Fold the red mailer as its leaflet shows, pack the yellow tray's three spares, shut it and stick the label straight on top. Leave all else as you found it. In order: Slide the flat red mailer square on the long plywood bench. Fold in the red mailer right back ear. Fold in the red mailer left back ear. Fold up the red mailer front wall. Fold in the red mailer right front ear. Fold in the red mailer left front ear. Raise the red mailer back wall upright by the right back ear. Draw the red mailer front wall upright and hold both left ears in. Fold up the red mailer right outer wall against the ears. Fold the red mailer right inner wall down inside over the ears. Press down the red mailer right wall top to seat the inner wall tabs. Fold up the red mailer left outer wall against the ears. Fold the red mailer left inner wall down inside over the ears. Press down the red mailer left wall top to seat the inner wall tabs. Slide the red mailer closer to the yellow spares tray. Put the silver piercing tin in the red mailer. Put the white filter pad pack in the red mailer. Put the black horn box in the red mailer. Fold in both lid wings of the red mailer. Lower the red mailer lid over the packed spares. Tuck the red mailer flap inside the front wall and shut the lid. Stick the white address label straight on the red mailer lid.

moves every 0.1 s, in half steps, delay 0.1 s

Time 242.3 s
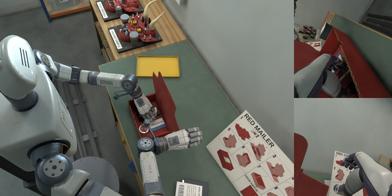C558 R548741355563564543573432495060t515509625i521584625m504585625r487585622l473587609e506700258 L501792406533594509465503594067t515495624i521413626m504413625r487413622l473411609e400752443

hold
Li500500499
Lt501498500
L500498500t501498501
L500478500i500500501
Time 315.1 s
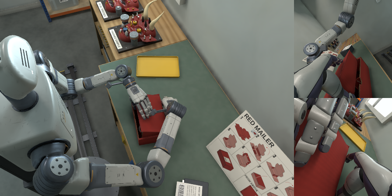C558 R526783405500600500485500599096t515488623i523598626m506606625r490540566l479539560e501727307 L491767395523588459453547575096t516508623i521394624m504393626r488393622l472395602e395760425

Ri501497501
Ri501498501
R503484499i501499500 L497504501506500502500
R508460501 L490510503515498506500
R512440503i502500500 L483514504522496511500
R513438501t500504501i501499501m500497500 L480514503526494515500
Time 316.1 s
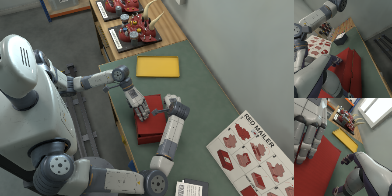C558 R528768396501599514491486599071t515505624i524589626m506593625r490540566l479539560e503726289 L486772397509599487440516578096t513510624i521393624m504393625r488393622l472395602e395759429

R489478409539516500500t500514500i500490499m500488500 L491520494516494513500
R490478412536516502500t500513500i500489500m500488500 L494522498511498509500i500501501
R490478412536516502500t500511500i500488500m500488500 L496520500507500505500i500499500m501502500
R491480410537518500500t500509500i500488500m500488500 L497518501505500504500i500498500
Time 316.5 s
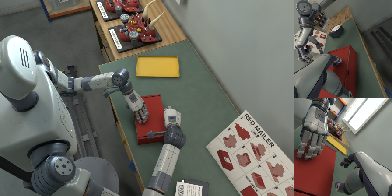C558 R526763379503592539502461592043t515519624i524576626m506578625r490540566l479539560e492730263 L484776396503600496437505577096t515512623i521395624m503391625r488393622l472395602e395759429

R489482409535520499500t500498500i500499500m500498500 L498512499
R490486412531524497500t500504499i500498499m500498499r500500499l500500499 Lm501505501
R490490418525530497500t500503500i500497500m500495500r500500499l500501500 L500496500
R489492425519534495500t500504500m500496500r500501500 L499474502t500498501i500503501m502508502r500502500l500502501
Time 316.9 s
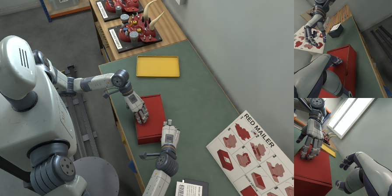C558 R524759361513581557516442580032t515524624i524570625m506572625r490540566l479539559e478729243 L484776396503600497437505577096t515512623i521396625m504392624r488393622l472395602e395759429

R488492433515536495500t500503500m500496500r500500501e431482436 L498456514t500489501i500512501m501515501r500512500l501509505
R485492440513534494500t500503500m500499500r500500501e406522460 L498450532500502500500t500488501m500513500
R483492446511534494500t500501500m500498500l500499500e372562485 L504458543499508502500t500488501i500510500m499511500r500511500l500507503
R486494443511536494500t500503500i500498500r500500499e346584513 L519470544499516502500i500508499m499512500r500511500l500511503
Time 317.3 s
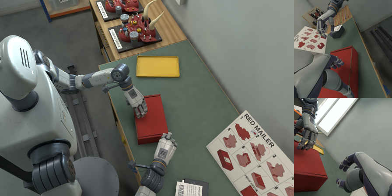C558 R521757349531575559531433568026t515527624i524567625m506568625r490540566l479539560e459732233 L484767401502600497438504579077t515500626i521408626m504408625r488406622l473405607e399757433

R490496438509538495500t500499500i501500500r500500499e331586535 L536480545500524504500i500510500m500512500r500511500l500512502
R492498434509540495500t500499500i500501500e331574555 L546488542500530504500t500497498i500510500m500512500r500511500l500512501
R491498436509540493500i500501500e341558570 L553490541499534504500t500493499i500511500m500512500r500512500
R490500440507540492500e355546582 L553492541499534504500t500491500i500511500m500512500r500512500l500508499
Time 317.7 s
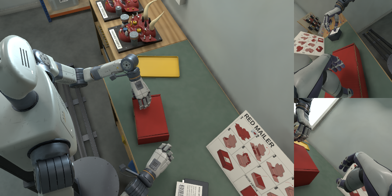C558 R520755335549569553545427552026t515526624i524567625m506567625r490540566l478539560e426746242 L492764410499600497455503589056t515493625i521421626m504424625r488420622l473421610e412751440

R492502445507540492500e369536594 L553490541499534504500t500489500m500505500r500511500l500508499
R495506453507538492500e389524593 L553490541499534502500t500489500i500506500m500504500r500505500l500503500e571444533
R498508456506538491500e411512587 L543492532499526502500t500489500i500504500r500503500l500503500e555448531
R501510460504538491500 L522496520501514503500t500497499i500504499
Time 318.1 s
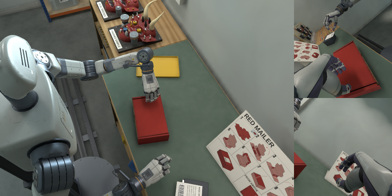C558 R519756324566563540553423535026t515526624i524567625m506567625r490540566l478539560e402752260 L502762418496600496477503597035t515480625i521430626m504431625r488430622l473427609e426740445

R500512461504540491500 Lt501485496i500510497m500505498
R502514464504538491500r500500501 Lt500496499i500502499m500501499
R505516467504538491500 Lt501484497i500507499m500504499
R508518469502538490500 Lt500503502i500495502m500498501
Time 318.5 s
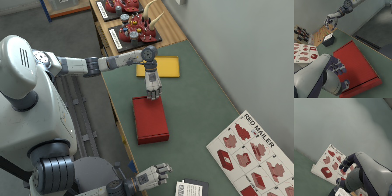C558 R520758316579558522555418518026t515526624i524567625m506567625r490540566l478539560e391752277 L503761419495600497479502598020t515470623i521436624m504434624r488431622l473429609e428739446

R509520471502540490500 Li500495501
R509522471502540490500e491502559 Lm500497501
R509526471503538488500
R510534470502538490500e516510515
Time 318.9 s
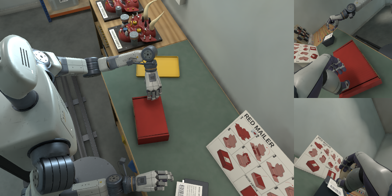C558 R523762309586551500551414501026t515526624i524567625m506567625r490540566l478539560e389753289 L503762419495600497479502598027t515474624i521432625m504432625r488431622l473429609e428739446

R513552473501534492500e529516492
R514580482502524494500e548520455
R512580487501514496500e551518443
R506548491
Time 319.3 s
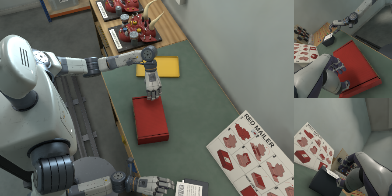C558 R525776304587547485546412492026t515526624i524567625m506567625r490540566l478539560e397756282 L503762419495600497479502598027t515474624i521432625m504432625r488431622l473429609e428739446

R501514496
hold
R499498502
hold
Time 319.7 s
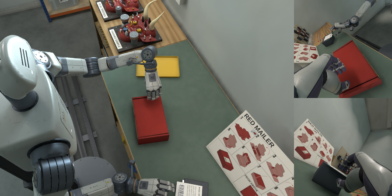C558 R525778304587547484546412491026t515526624i524567625m506567625r490540566l478539560e399757281 L503762419495600497479502598027t515474624i521432625m504432625r488431622l473429609e428739446

hold
R517500500t500503500i500498500m500499500r500500499e518506492
R533500503t500507498i499496499m500497499r500500498l501501498e536512484
R536502502t500503500i500498500m500499500r500500499l501500500e539512483
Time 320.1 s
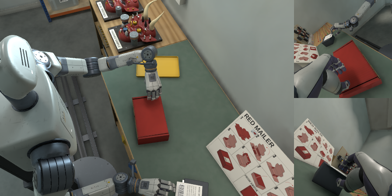C558 R528778304587547484546412491022t515529624i524566625m506566625r490540566l479539559e402758280 L503762419495600497479502598027t515474624i521432625m504432625r488431622l473429609e428739446

R529502499t500498500i500501500r500500501e531508487
R523500496m500501501r500500501l500500501e525506486
R521500496e524504488
Re516502491 L500500500
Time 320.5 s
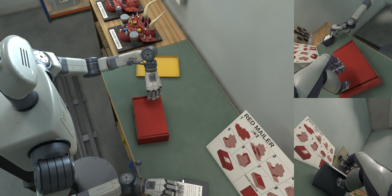C558 R534778303587547484546412491024t515527624i524566625m506566625r490540566l479539560e408759277 L503762419495600497479502598027t515474624i521432625m504432625r488431622l473429609e428739446

R504500500
hold
Rt500504500i500496500m500495500
hold
Ri500495500m500494499
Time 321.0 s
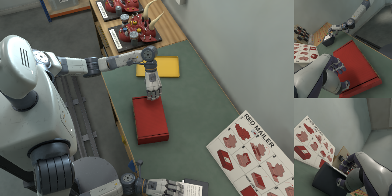C558 R534778303587547484546412491020t515529624i524565625m506564626r490540566l479539560e409759277 L503762419495600497479502598027t515474624i521432625m504432625r488431622l473429609e428739446

Rt500503501i500495500m500494500
Rt500503500i500495500m500495500
Rt500504500i500495500m500495500
R500500500t500505500i500495500m500500499
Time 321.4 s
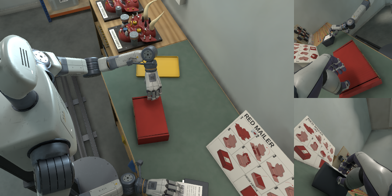C558 R534778303587547484546412491010t515533624i524559625m506558626r490540566l479539560e409759277 L503762419495600497479502598027t515474624i521432625m504432625r488431622l473429609e428739446

Ri500495500m500501499
Rt500504500i500500499
Rt500505500i499500499
Rt500505500
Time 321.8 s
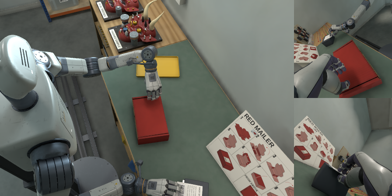C558 R534778303587547484546412491005t515538624i524557626m506558625r490540566l479539560e409759277 L503762419495600497479502598027t515474624i521432625m504432625r488431622l473429609e428739446

Rt500505500
Rt500503498i500497499m500498499r500500499l500500499
Rt500506497i499495499m500496499r500500497l500500498
Rt501506496i499494498m500496498l501500497
